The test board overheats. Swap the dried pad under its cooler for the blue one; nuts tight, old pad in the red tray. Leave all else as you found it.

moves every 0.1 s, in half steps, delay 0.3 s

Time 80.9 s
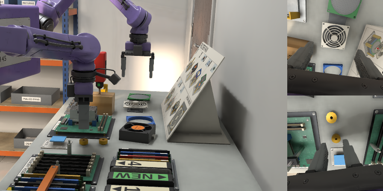C515 R461591518500600500500500400035e411524452 L496578618500600500600500499094e438483663

R480490613501618501500e566526567
R482498611501618501500
R483506604500618500500
R485516594500616500500
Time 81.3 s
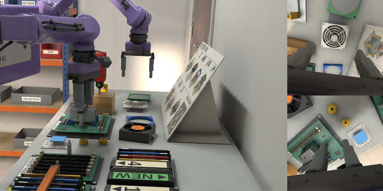C515 R459583532500600500440500420035e419524460 L496578618500600500600500499094e438483663

R488530572500600500500
R492542549500580500500
R495544527501550499500
R497538511501526499500
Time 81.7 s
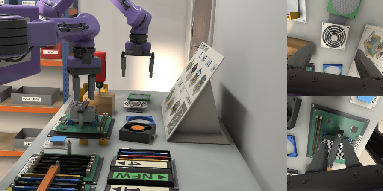C515 R456584549500600500404500472035e428530471 L496578618500600500600500499094e437483663

R497524503
R499512499500502500473
hold
R500502500
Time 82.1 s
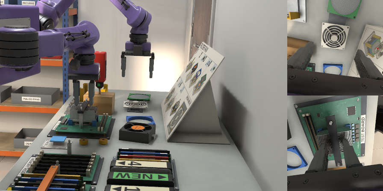C515 R455591554500600500400500500035e430535474 L496578618500600500600500499094e437483663

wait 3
R500490500
R500478500
R500468500
R502462496500498500500
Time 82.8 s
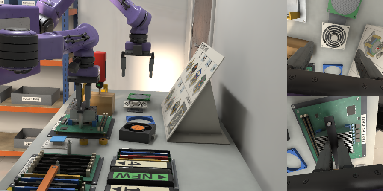C515 R455591554500600500400500501017e430536474 L496578618500600500600500499094e437483663

R508462473500486500500
R517464448501470501500
R525474419501446501500
R531486399500426500500
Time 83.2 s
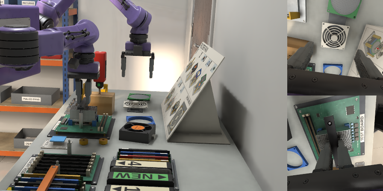C515 R455587553500600500400500500017e430532473 L496578618500600500600500499094e437483663

R537494382500414500500
R540498371500408500500
R543498365500406500500
R543504362499406499500
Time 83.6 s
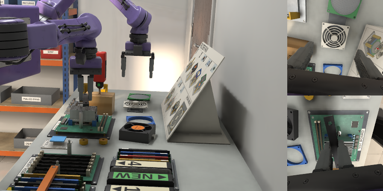C515 R459583541500600500404500471017e422528463 L496578618500600500600500499094e437483663

R541520367499406499500
R537542376499404499500
R529576406500404500500
R520604437500406500500
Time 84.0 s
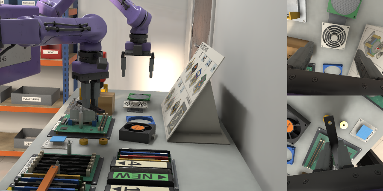C515 R466583520500600501431500428017e412524453 L496578618500600500600500499094e437483663

R511612468500420500500
R505602485499436499500
R502574496500460497500
R500550500
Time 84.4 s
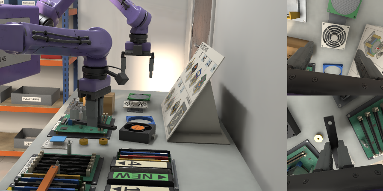C515 R471595505499600500476500403017e409528450 L496578618500600500600500499094e437483663

R499526501
R499512501500498500513
hold
hold
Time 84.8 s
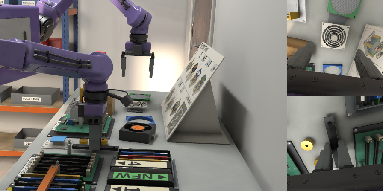C515 R471607503500600500499500400017e409532450 L496578618500600500600500499094e437483663

hold
hold
hold
R500490500
R500480500
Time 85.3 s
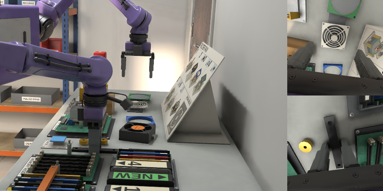C515 R471608504500600500499500400030e410532450 L496578618500600500600500499094e437483663

R500472500
R500464500500502500500
R500442500500514500500e494486497
R498416504500532500500e490472496
R492396524500556500500e494466500
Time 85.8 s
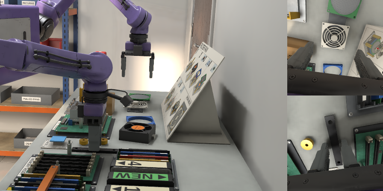C515 R471605504500600500499500400030e409530450 L496578618500600500600500499094e437483663

R483392549500574500540e508462512
R474414583500586500540e525474523
R466442610499592501540e543492534
R460472626499594501524e557502548
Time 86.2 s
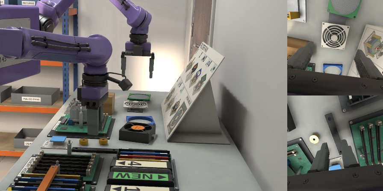C515 R470590506500600500475500403051e408526450 L496578618500600500600500499094e437484663

R457488635501594501500e562516554
R456498636500594500500e564516561
R456500636501594501500e565524568
R459508628500594500500
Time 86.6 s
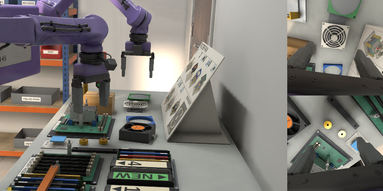C515 R465583525500600499431500428094e416525457 L496578618500600500600500499094e437483663

R462516616503592500500
R472536590501580499500
R480552560501564499500
R489556532500540500500
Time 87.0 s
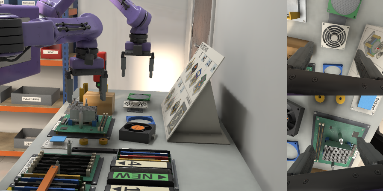C515 R458584546500600499404500472094e426529468 L496578618500600500600500499094e437483663

R494550514
R497544506501508501500
R499538501
R500526500
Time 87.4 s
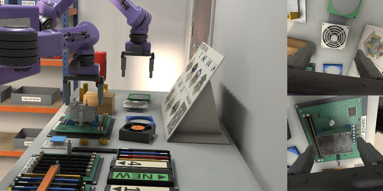C515 R455592554500600499400500500094e430535474 L496578618500600500600500499094e437483663

R500514497500500500476
hold
hold
hold
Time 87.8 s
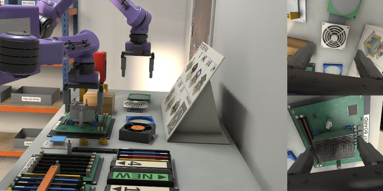C515 R455597554500600500400500501089e430538474 L496578618500600500600500499094e437483663

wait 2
R500484500 L505502473
R500468500 L511504445
R500452500 L519508410
R500444497 L523510387500500500460
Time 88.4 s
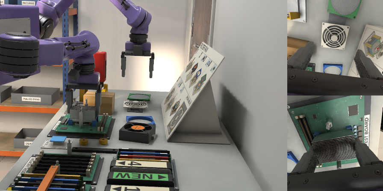C515 R455597554500600500400500501080e430538474 L496578617500600500600500499094e438483663

R500428489 L519512372500500500460
R502418476 L515512365500500500464
R503424448 L505512360
R503444417 L495512358e535512400
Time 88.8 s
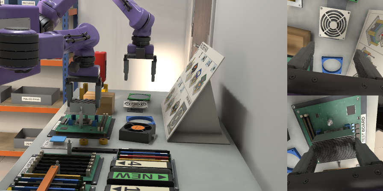C515 R455588553500600500400500501080e430534473 L500579602500600500600500499058e445482650

R507468388 L481510361e524510406
R507484371 L464510366e514506410
R509494362 L441508380e498496419
R508498357 L416508395e483486430
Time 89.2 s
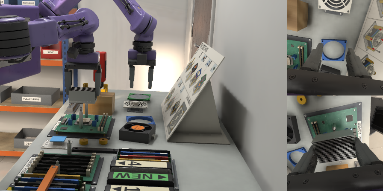C515 R456578542500600500400500501080e424528465 L500581580499600501600501499053e452484633

R508498357 L394504421e469474450
R508498354 L377502443e457464464
R509498356 L368500460e450460473
R509498356 L366502470e448460478
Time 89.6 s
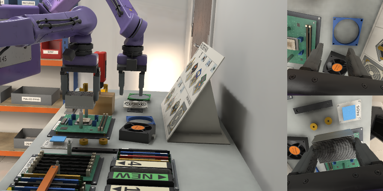C515 R458578520500600501400500501080e410527451 L488583562500600501600500499053e450482621

R509500356 L372512476e453468473
R509500353 L386526479e461478465
R509500353 L413554484e481498454
R511500355 L444578490e500516445
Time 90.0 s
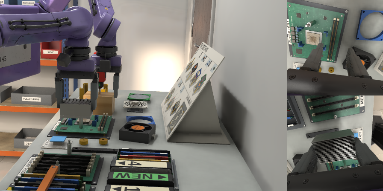C515 R459578497500600501400500501080e395527443 L468583556500600500600500499053e442476616

R511500357 L470586495e514526445
R510500363 L489580500e518528452
R509498381 L496552501e514520468
R507498405 Le507512485
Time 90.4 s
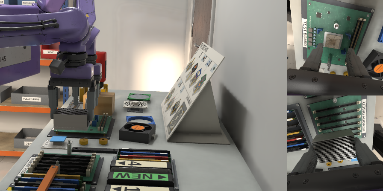C515 R460578474500600501400500501080e385528439 L456593553500600501600500499053e440477608

R504498441 L499508501499498499500
R502498470
hold
L500500500500500500500
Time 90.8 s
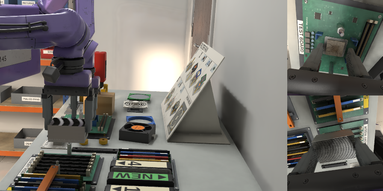C515 R462578457500600500400500501080e380528438 L455600553500600500600500499053e442480604

hold
hold
L500506500
L500512500
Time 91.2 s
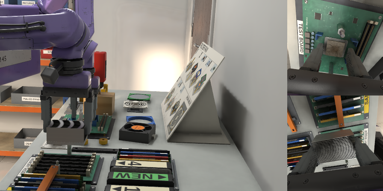C515 R462578456500600500400500501080e380528438 L455600553500600500600500500053e442480604

L500516500
L500516500
L499512501
hold
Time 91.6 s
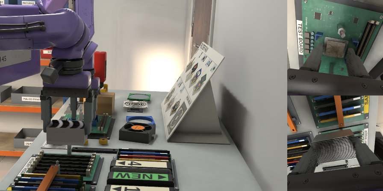C515 R462578456500600500400500501080e380528438 L455602553500600500600500500053e442480603

hold
hold
L500500500500500500484
hold
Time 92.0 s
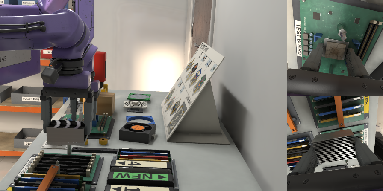C515 R462578456500600500400500501080e380528438 L455603553500600500600500499053e442481602

hold
hold
hold
hold
L500490500
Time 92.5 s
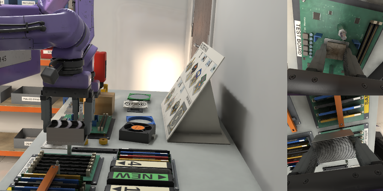C515 R462578456500600500400500501080e380528438 L455603553500600500600500499039e442481602

L500476500
L500444500
L499412501
L499382501
L500364503500500497500
L501356501
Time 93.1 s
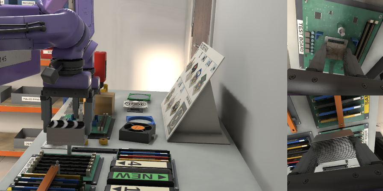C515 R462578456500600500400500501080e380528438 L455596553500600500600500499039e440478606

L503354503
L511364514501500499500e468474574
L523382530e491490583
L545416556503500497500e508502586
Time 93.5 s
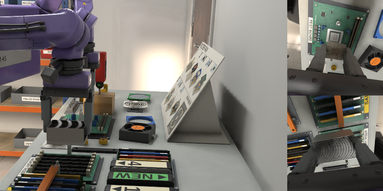C515 R462578456500600500400500501080e380528438 L456574553502600500600498500039e433470618

L566450578
L582478598502500496500
L589492608
L592498614
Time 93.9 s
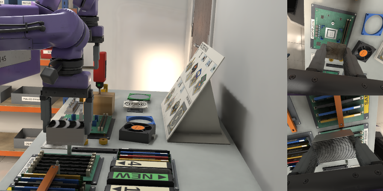C515 R462578456500600500400500501080e380528438 L461558560503600501600497499039e433469632

L593500615503500497500
L595502617e512532577
L598502617502500496500
L598502617502500496500
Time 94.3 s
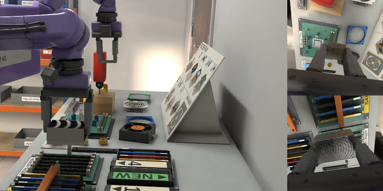C515 R462578456500600500400500501080e380528438 L476557578504600501600496499039e434473645

L598502620
L596500618503500497500
L598500620503500497500e513540548
L598500617502500496500e514542544
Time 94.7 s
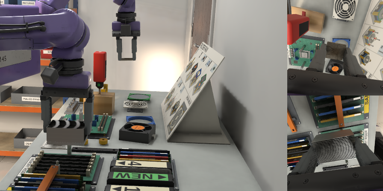C515 R462578456500600500400500501080e380528438 L491558596505600501600495499039e436478657

L599502618502500496500e517542539
L598502620502500496500e520540530
L598500620503500494500e524538522
L596500618e526538516
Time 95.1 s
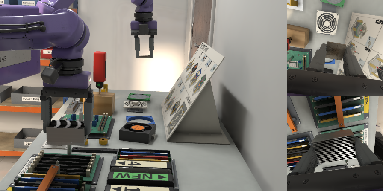C515 R462578456500600500400500501080e380528438 L507558614507600501600493499039e438485664

L598500617e532538508
L598500617
L598500620502500496500
L598500620503500494500
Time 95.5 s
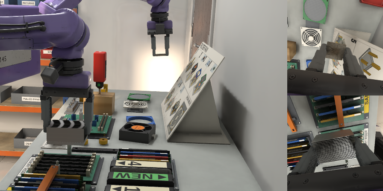C515 R462578456500600500400500501080e380528438 L522558633508600502600492499039e442491668

L599500618
L598504617
L596514613502500496500
L585540598503500494500
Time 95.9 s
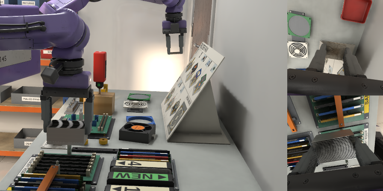C515 R462578456500600500400500501080e380528438 L538558652510600502600490499039e450497665

L570568582
L548602556503500494500
L530626532
L515640513
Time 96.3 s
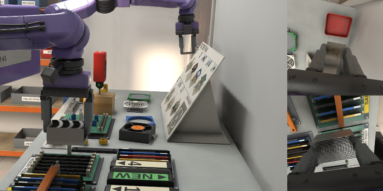C515 R462578456500600500400500501080e380528438 L551562669511599503599489499039e462511656

L507644504502500496500
L503630500502500496500
L501606499502500496500
L500570500
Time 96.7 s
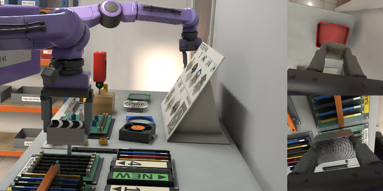C515 R462578456500600500400500501080e380528438 L555583673512599504599488499039e466523654

hold
hold
hold
L500500500
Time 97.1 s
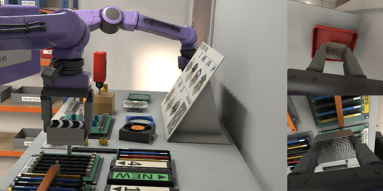C515 R462578456500600500400500501080e380528438 L555597673514599504599486499039e466527655

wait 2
L501510499
L501522499
L503532497499500499500
L503536497
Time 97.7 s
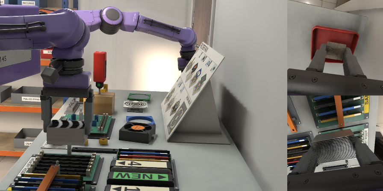C515 R462578456500600500400500501080e380528438 L555598673514599504599486499039e466528655

L501534499
L500530500
L499520499
L499512499500500500509
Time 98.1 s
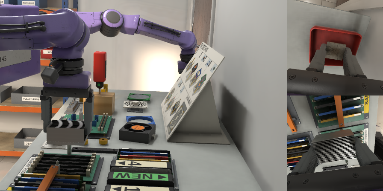C515 R462578456500600500400500501080e380528438 L556603672514599504599486499039e467532654

hold
hold
hold
hold
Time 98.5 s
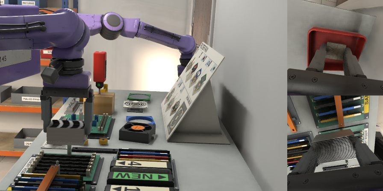C515 R462578456500600500400500501080e380528438 L555606672514599504599486499048e467533653

hold
L500470500
L500440500
L500406500
L499388501
L497374503
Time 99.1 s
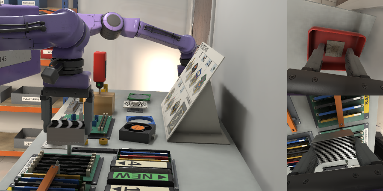C515 R462578456500600500400500501080e380528438 L556603672514599504599486499048e467531654

L497370503500500503500
L497402500e497478497
L499444499e499498499
Le497512508
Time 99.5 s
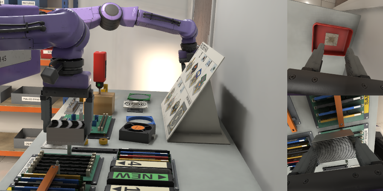C515 R462578456500600500400500501080e380528438 L556584672515599504599486499048e465521655

L500496503
Le498518510
hold
L500496500500500500505e496518510
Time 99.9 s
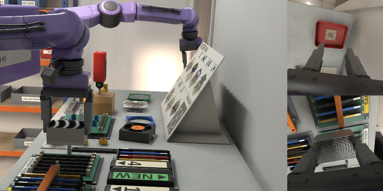C515 R462578456500600500400500501080e380528438 L555577672513599504599487499048e465522656

L497466497e494496506
L493422493e499478499
L478398480
L460400458499500501500
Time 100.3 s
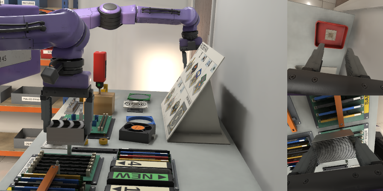C515 R462578456500600500400500501080e380527438 L555576672513599504599487499048e465524657

L441422438
L423452419500500503500
L409476404498500504500
L398494393
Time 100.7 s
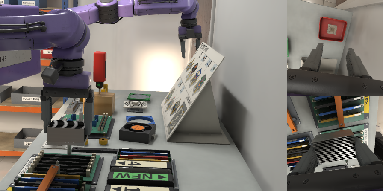C515 R462578456500600500400500501080e380528438 L551561667513599504599487499053e460516663

L395500387e449496557
L394502386498500504500
L394502386
L395504387497500506500
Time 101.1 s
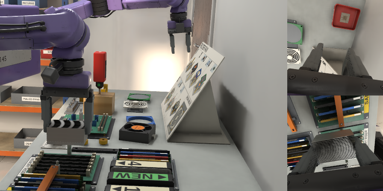C515 R462578456500600500400500501080e380528438 L536557651513599504599488499053e450512675

L395504387
L397504386497500506500
L398502384e499482493
L401502382e506476483
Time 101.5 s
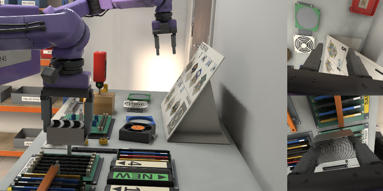C515 R462578456500600500400500501080e380528438 L520557633511599503599489499053e445511679

L402502380498500504500e512470472
L404504379498500507500e516462462
L405504377e521458452
L408502378e524454441
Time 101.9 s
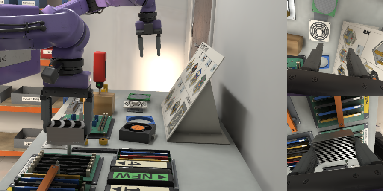C515 R462578456500600500400500501080e380528438 L504557615511599503599489499053e445507677

L411502375498500504500e526452434
L413502373
L414502372497500506500
L415504371
